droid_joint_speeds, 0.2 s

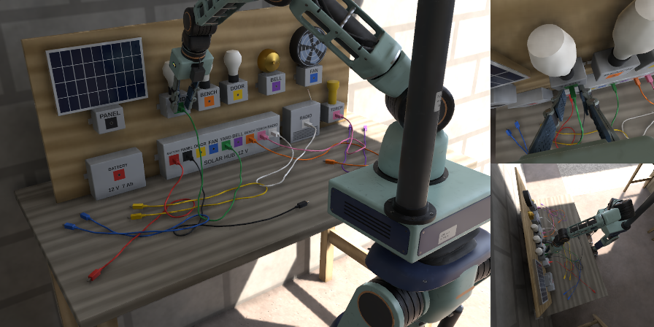R joints -57 44 -53 91 42 35 -6, 665 198 236, 50 0 -87, -2 -100 -1, 32. Torso joints 405. Base. Camera -566 803 684, 75 -50 -43, -56 -83 -3

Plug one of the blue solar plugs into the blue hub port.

[-0.01, -0.02, -0.01, 0.02, -0.01, 0.00, 0.00, 0.77, 0.000, 0.000, 0.000, 0.00]
